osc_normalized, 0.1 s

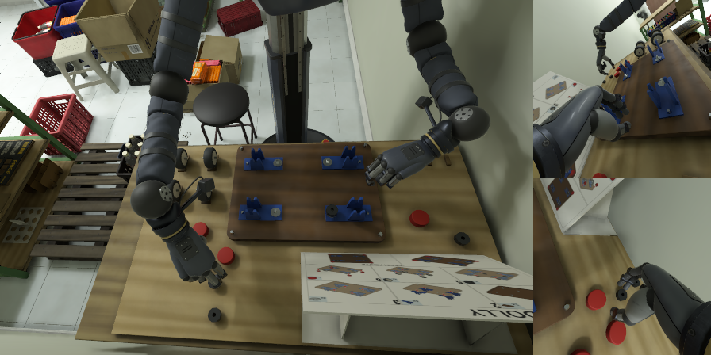R 614 -403 917, 0 0 -100, 94 33 0, 44, tips 15 17 124, 24 76 125, 6 76 125, -10 41 66, -21 39 60. L 522 41 926, 2 -34 -94, -6 94 -34, 12, tips 15 -33 124, 23 -60 125, 6 -60 125, -10 -40 67, -21 -39 60. Camera 801 -253 1548, -51 4 -86, 25 96 -11

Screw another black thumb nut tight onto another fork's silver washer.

[0.064, -0.028, -0.023, -0.002, -0.002, 0.072, 0.07, 0.000, 0.000, 0.000, 0.000, 0.000, 0.000, 0.000, 0.000, 0.000, 0.000, 0.000, 0.000, 0.000, 0.000, 0.000, 0.000, 0.000, 0.000, 0.000, 0.000, 0.000, 0.75, 0.000, 0.000, 0.000, 0.000, 0.000, 0.000, 0.000, 0.000, 0.000, 0.000, 0.000, 0.000, 0.000, 0.000, 0.000]
